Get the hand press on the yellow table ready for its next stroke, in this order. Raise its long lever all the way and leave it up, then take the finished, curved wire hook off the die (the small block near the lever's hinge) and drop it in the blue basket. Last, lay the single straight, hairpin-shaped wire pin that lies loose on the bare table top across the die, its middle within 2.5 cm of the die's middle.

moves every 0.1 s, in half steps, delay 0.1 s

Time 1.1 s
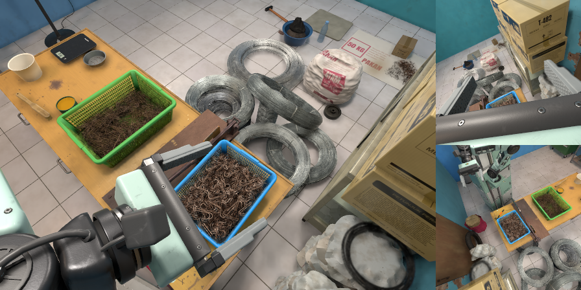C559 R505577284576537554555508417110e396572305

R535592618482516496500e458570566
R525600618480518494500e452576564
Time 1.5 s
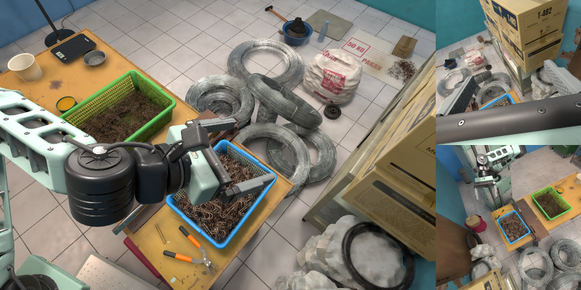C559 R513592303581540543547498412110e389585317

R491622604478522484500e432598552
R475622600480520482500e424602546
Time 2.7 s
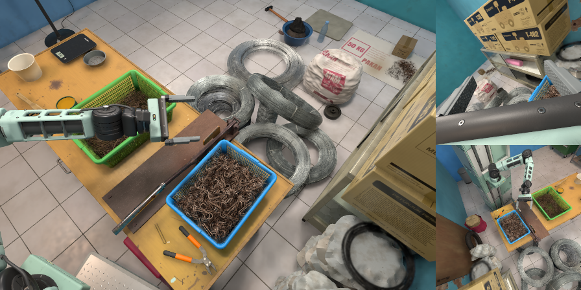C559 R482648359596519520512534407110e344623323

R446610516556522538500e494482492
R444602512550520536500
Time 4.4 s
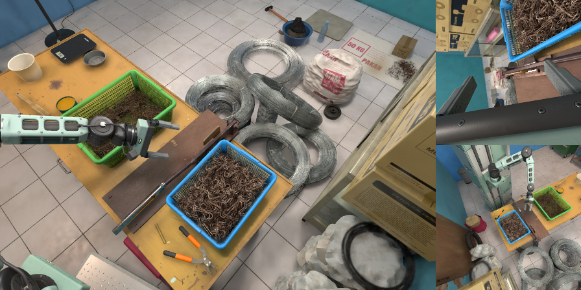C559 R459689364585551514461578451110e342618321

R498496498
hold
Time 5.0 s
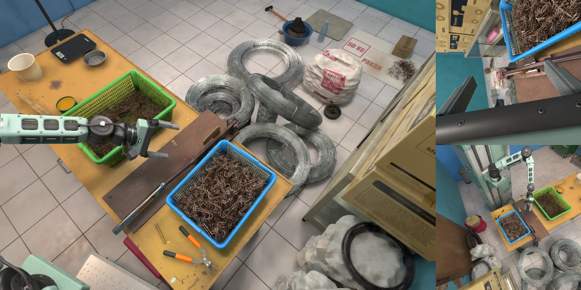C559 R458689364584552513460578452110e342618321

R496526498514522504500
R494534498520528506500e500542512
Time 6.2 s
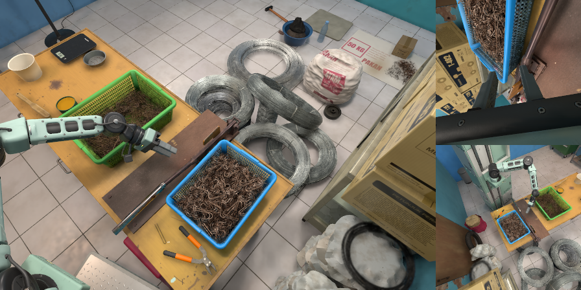C559 R455710365577562486440579517036e346636327

R492538500522532508500
R494540500522532508500
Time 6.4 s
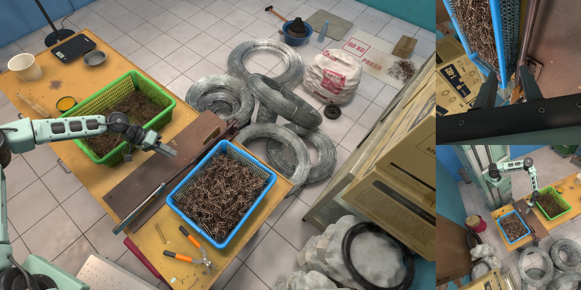C559 R455714365574565483441575529036e348639328

R500546498522532506500
R524562490518524504500
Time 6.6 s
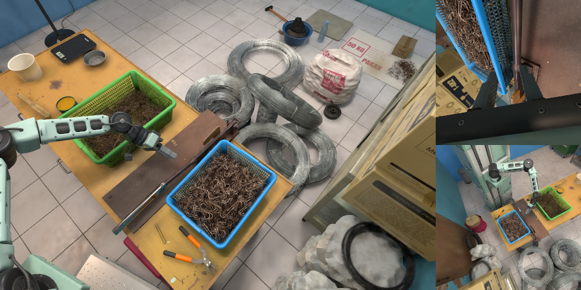C559 R454718365570568480443571541036e350640329

R546574482510516504500
R558570480506508502500e554546518
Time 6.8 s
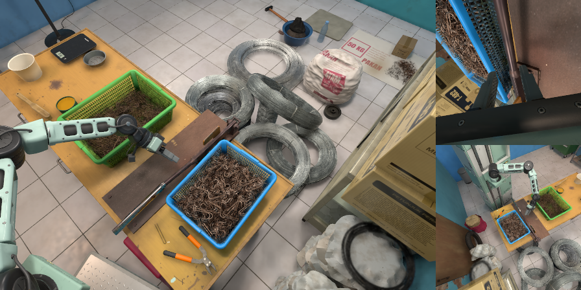C559 R457725364568570478446568549036e354644331

R552556482502502502486e546542514
R538538486
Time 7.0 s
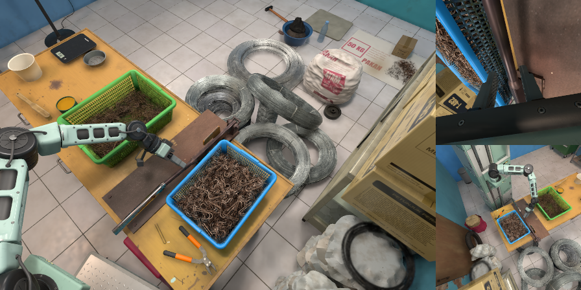C559 R463731362567571477447567552036e359648333

R526526488
R512512494
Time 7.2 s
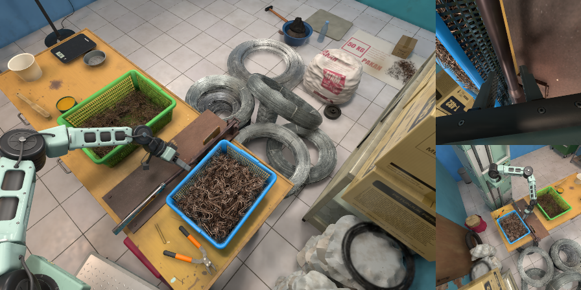C559 R466735361567571477446567551036e363652334

R504504496
hold
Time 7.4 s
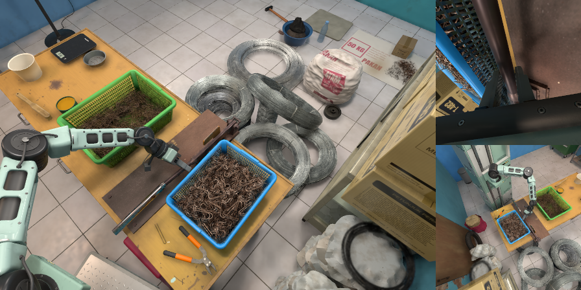C559 R467736361567571478446567551022e364653334

hold
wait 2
R502486496496500500500
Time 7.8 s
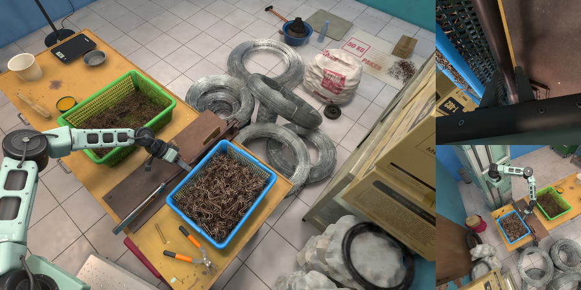C559 R467737361566571478446567551022e364653334

R502472496490498500500
R504444498480496502500
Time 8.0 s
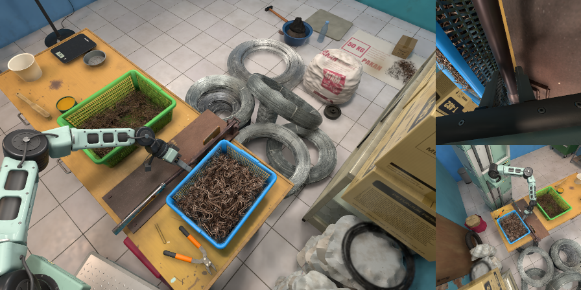C559 R467737361566571477445567550023e364653334

R506414500470494502500
R512398502462492502500
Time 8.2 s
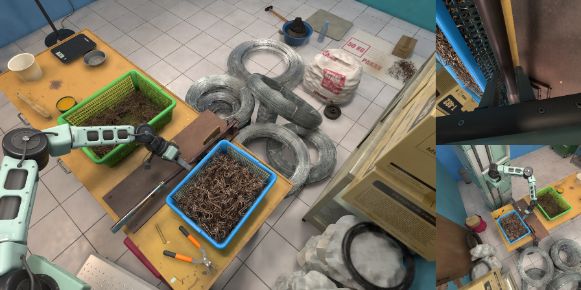C559 R467732361566570473444570545023e365651334

R516396506458490502500
R522400510458490502500
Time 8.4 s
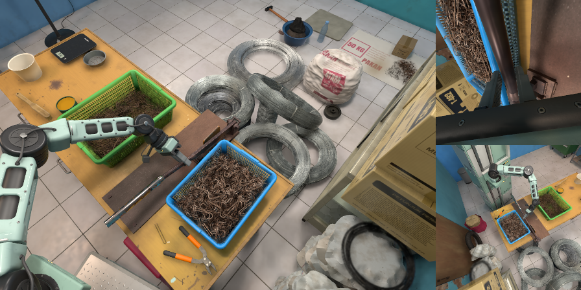C559 R468724361566567466442574534023e366648335

R526400512458488500500e528486506
R530404516458484500500
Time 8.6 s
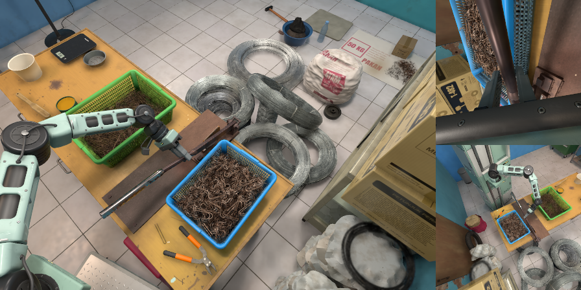C559 R469716363566563459440577522024e369645336

R532408516458482498500
R536412518460482498500
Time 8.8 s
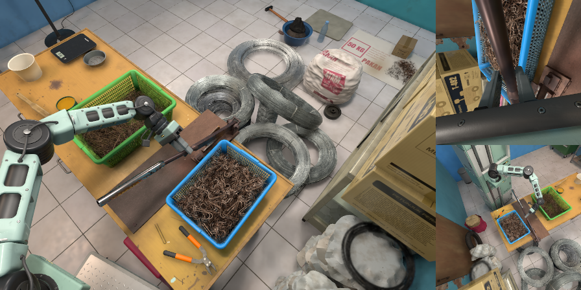C559 R471708365567558454438578508024e371644336

R540414520460482498500
R542418522460480500500
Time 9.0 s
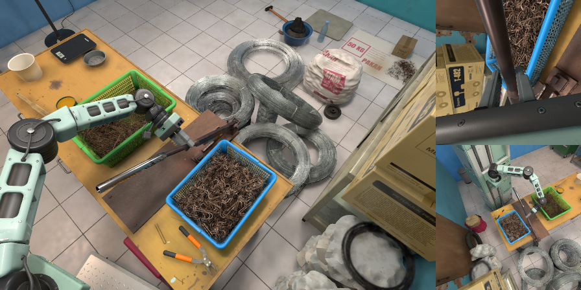C559 R473701368570552451438578495024e374643337

R546422522460478500500
R548426524462476498500
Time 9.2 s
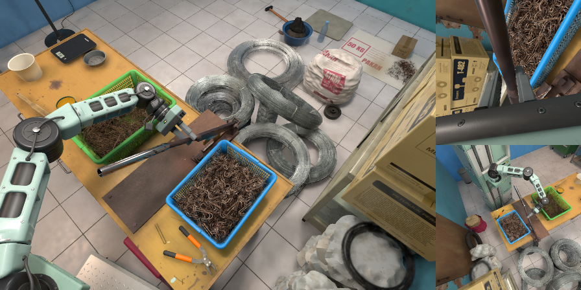C559 R475695371572547449438576481024e378643337

R550430524462476498500
R552434526462476498500
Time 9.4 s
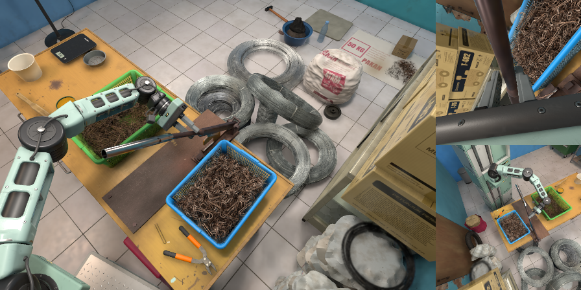C559 R478689374576541450439572467023e382642338

R552438528462474500500
R552442530464472500500
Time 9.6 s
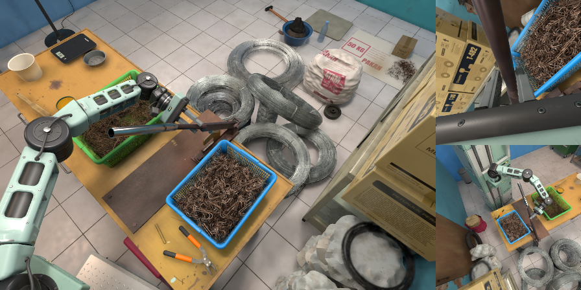C559 R482684377579536451442567455023e385643338

R550446534464470500500
R548450536466470500500
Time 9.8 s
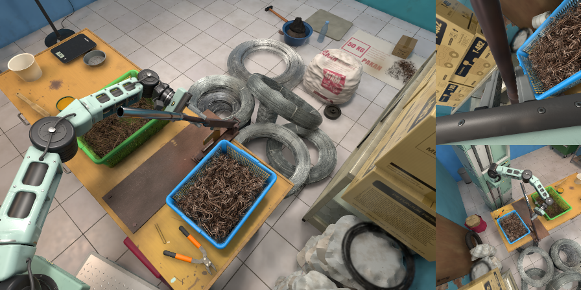C559 R486679380583531454446561442023e389643338

R546452538468470502500
R544456538468468504500
